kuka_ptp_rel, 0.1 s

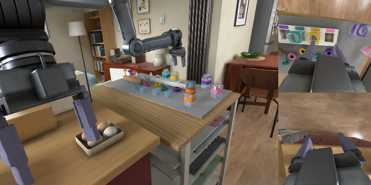R joints -11 -8 20 130 -12 -97 -10, 385 -341 279, 33 -9 -94, -2 -100 9, 94. L joints 3 6 66 93 21 -87 -17, 201 695 175, 7 22 -97, 94 -33 0, 63. Torso joints 714. Base. Camera 588 -433 436, -52 77 -37, 84 53 -7

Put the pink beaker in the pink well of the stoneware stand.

R: PTP_REL {A1 -0.03, A2 0.01, A3 -0.05, A4 0.00, A5 0.00, A6 0.02, A7 0.05}
L: PTP_REL {A1 0.31, A2 0.74, A3 -3.49, A4 -1.34, A5 0.25, A6 -0.58, A7 1.31}
L: GRIP(72.3)
